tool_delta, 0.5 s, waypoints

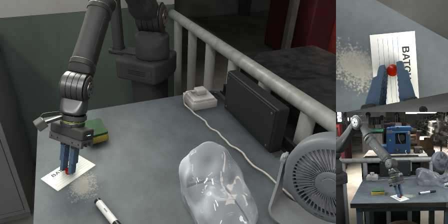R -277 558 648, -17 93 -32, -89 0 46, 17. Camera 579, 0 51 86, 100 1 0

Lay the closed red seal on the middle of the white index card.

R501500498500500500519
